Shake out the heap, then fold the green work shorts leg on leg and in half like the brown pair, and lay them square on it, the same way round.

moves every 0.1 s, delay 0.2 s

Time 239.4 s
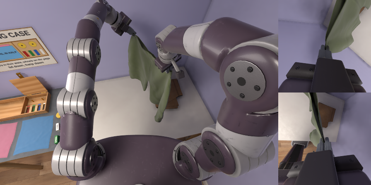C558 R531621356520593532580466549007e541534279 L491620424557574535437567462003e454571333 E500558

R479517486e490501506 L479517486
R479517486e489502505 L479517486
R479517485e489504504 L479516485
R501502498e499501502 L501500499
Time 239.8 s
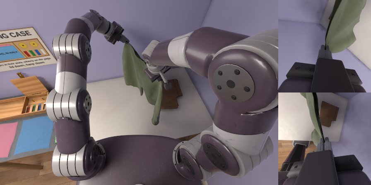C558 R522629351520593532580466549007e537535282 L481628418557574535436567462003e450567331 E500558

R537478521e514496498 L538477521
R541476523e514496498 L542476523
R516494506e503499499 L516494506
R495504493e497501499 L494503495
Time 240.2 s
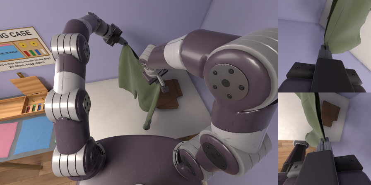C558 R528626354519593532580466549007e542534282 L488626422557575534436566462003e456571335 E500558

R492501491e498500499 L488500495
R495498494e500500499
Re499500501
R502500499 L502500500
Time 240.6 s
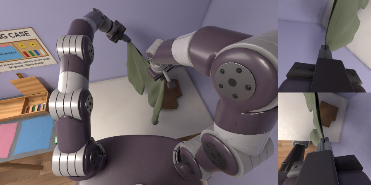C558 R527627353519593532580466549007e540534281 L486626422557574535436567462003e453570333 E500558

hold
hold
L500498498
hold
